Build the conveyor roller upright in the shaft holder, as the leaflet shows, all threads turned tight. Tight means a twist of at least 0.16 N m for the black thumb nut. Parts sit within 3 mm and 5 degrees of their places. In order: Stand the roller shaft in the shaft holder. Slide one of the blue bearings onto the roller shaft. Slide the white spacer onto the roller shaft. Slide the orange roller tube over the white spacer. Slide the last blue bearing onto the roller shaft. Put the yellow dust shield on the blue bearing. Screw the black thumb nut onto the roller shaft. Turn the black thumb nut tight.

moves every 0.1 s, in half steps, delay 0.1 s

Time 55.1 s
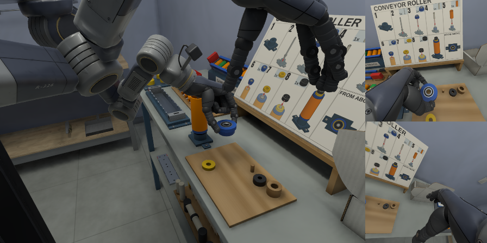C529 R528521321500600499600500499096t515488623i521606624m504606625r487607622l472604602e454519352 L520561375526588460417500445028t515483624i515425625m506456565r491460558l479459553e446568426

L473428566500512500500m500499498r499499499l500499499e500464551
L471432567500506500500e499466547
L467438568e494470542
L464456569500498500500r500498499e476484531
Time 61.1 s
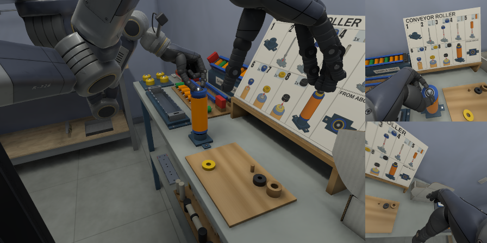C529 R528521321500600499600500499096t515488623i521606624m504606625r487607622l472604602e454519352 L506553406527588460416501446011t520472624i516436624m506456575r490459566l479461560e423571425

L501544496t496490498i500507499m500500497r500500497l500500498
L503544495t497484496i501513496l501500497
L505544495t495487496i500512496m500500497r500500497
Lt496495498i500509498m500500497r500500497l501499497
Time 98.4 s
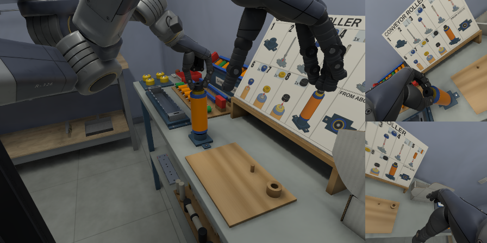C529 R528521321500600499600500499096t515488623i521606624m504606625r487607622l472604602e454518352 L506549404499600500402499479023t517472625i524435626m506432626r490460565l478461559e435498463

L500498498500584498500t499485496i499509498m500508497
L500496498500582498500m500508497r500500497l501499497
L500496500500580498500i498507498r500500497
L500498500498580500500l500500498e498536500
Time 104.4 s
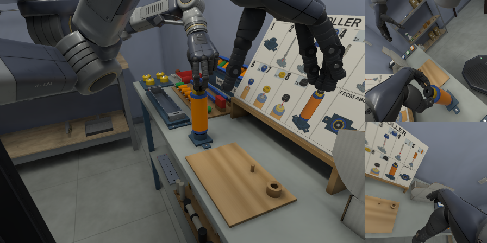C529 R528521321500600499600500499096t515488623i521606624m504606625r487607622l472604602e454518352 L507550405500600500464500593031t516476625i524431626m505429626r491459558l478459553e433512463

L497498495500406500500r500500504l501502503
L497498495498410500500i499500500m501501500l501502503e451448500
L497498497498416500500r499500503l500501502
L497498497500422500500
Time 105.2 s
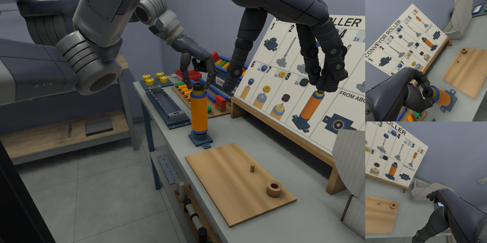C529 R528521321500600499600500499096t515488623i521606624m504606625r487607622l472604602e454518352 L507550404500600499402500482031t515476625i523430626m506430626r490460565l478462558e431500464

L499498498500406502500
L499498498502402500500l501500501e633468463
L498500500502406500500
L499498498502438500500
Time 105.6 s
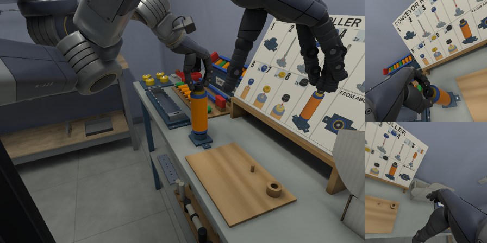C529 R528522321500600499600500499096t515488623i521606624m504606625r487607622l472604602e454518352 L507550404501600499431500428031t515476625i523430626m506430626r490460566l479461559e457494457

L499498498501476502500
hold
hold
L496498499
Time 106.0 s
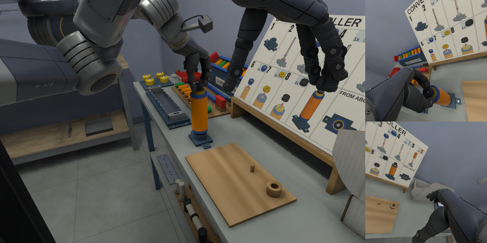C529 R528521321500600499600500499096t515488623i521606624m504606625r487607622l472604602e454518352 L507549404500600500439500421031t515476625i523430626m506430626r490460566l479461559e461494455

hold
L499500498500518500500t500494500i500506500m500506500e477494511
L499500498500558500500
L496498499500588500500t500497499i500506499m500507499e386516544
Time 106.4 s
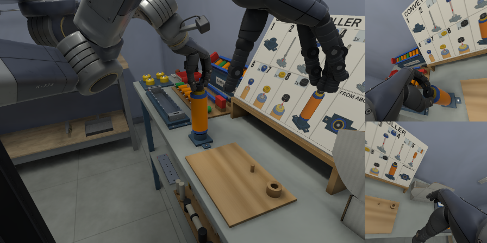C529 R529522321500600499600500499096t515488623i521606624m504606625r487607622l472604602e454518352 L507550404499600500424500435025t515474625i524434626m506433626r490460566l479461559e454494458

L494496499500596498500t500495498i500502499m500503498
L497498497499594498500t500489497i500504499m500505498r500500499l500499499e374524526
L499496496499588498500t500483496i499506498m500506497r500500497l500500497
L499496496500582498500t500483496i499508498m500508497l501500497e424526506
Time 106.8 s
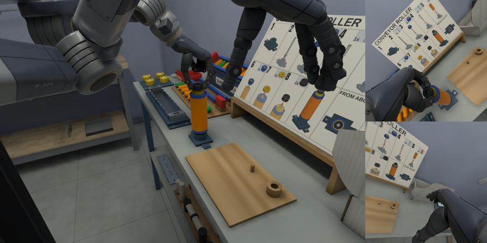C529 R528521321500600499600500499096t515488623i521606624m504606625r487607622l472604602e454518352 L507550404499600500400499499024t516473624i524434626m507434626r490460564l479461558e429499464

L500496498500580498500r500500497l501500497
L500496498499580498500t499485496r500500497
L500496500499582498500l500500498e502560499
L498496500500590498500r500500497l500500498
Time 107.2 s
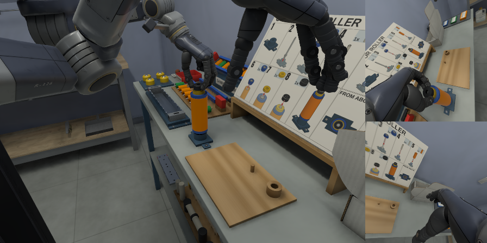C529 R528522321500600499600500499096t515488623i521606624m504606625r487607622l472604602e454518352 L507550404499600500418500557023t516473625i524435626m507434626r490460561l479461555e423508464

L499496498500598498500
L499496496500600500500r500499497l500499498
L499498498502600500500e585514490
L499498498502602499500
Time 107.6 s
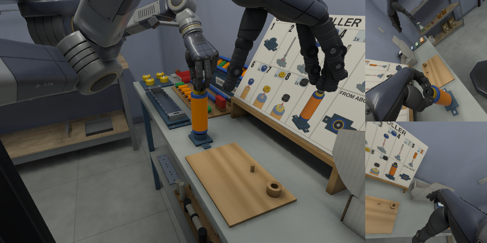C529 R528521321500600499600500499096t515488623i521606624m504606625r487607622l472604602e454518352 L507550404500600500478500597023t516473625i524435626m507434626r490459558l479460552e437516462

L499498498502602499500t499491498i499505499m499505498e600492477
L497498495502600500500t500498500i500501500m500501500r500500501
L497498497502570500500t500501500i500499500m500499500l500500501e562466482
L499498498502492500500t500502500i500497500m500497500e492466506
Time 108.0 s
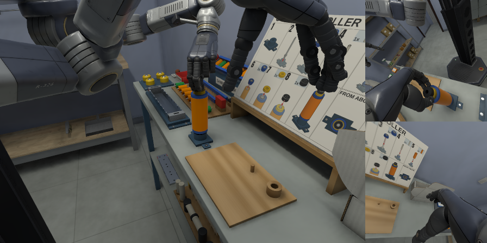C529 R528522321500600499600500499096t515488623i521606624m504606625r487607622l472604602e454518352 L507550404500600499543501590026t517474625i524434626m507433626r490459558l479460552e455513458

L496498499502428500500t499503500i500497500m500496500
L492498500500404502500
L494498500500400500500
L499498498500402500500e417492512
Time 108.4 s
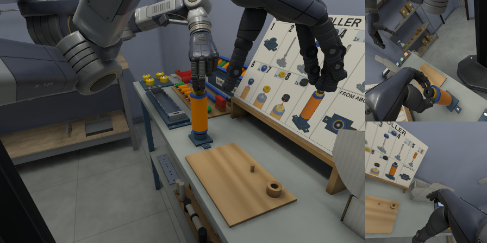C529 R528521321500600499600500499096t515488623i521606624m504606625r487607622l472604602e454518352 L507550405500600500480500598032t516477625i524431626m507429626r490459558l478460553e437513463

L501498496500404500500t499499499m500501499r500500502l501501502
L499498496500406500500r500501504l500501504e435462505
L497496495498410500500r500501504
L497498497498416500500r500500504l500500503e472434497
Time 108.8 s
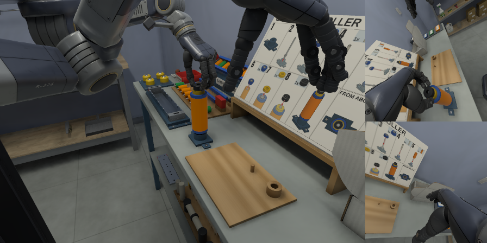C529 R528522321500600499600500499096t515488623i521606624m504606625r487607622l472604602e454518352 L507550404500600500421499561031t515476624i524431626m507430625r490460562l478461556e423505464

L497498497498422500500r500500502
L497498495500422500500e525488500
L499500496500420500500r500500501l501500501e555526501
L500500498498416500500
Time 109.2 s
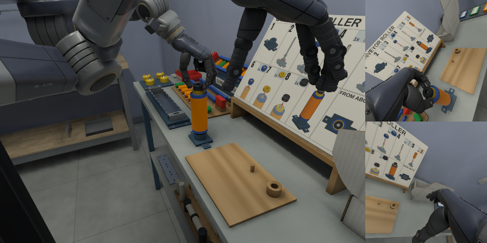C529 R528522321500600499600500499096t515488623i521606624m504606625r487607622l472604602e454518352 L507550404500600500400500497031t515476624i524431626m507430625r490460565l479461558e427500464

L500498500500410502500i499500499l500500501
L499498498500406502500r500500501
L499498496500402500500m500501500l500500501
L499498498502414500500t500497500i500504500m500504500
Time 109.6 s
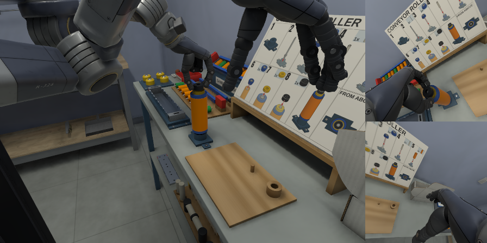C529 R528521321500600499600500499096t515488623i521606624m504606625r487607622l472604602e454518352 L507550404501600499421500439030t515476624i523431625m507430625r490460566l479461559e452495459

L498498500501484502500t500496500m500505500e523490489
L496500499501558502500m500505500
L493500502500590500500t500502500i500504500m500499500e379524540
L494498500500596498500t499502500i500504500e373526528
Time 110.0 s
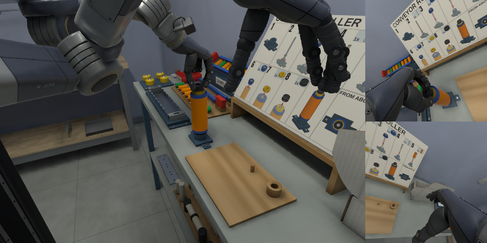C529 R528521321500600499600500499096t515488623i521606624m504606625r487607622l472604602e454518352 L507550404499600500406499467027t516476624i524435626m507432626r490460566l479461560e443496462

L497498497500590498500t499497500i500500499m500503499e389518516
L501498496500584500500t500490498i499503498m500506498r500500499l500500498
L501498496500582500500t501485496i499506498m499508497r500500497l501500497
L500496498499580498500t500485496i499507498
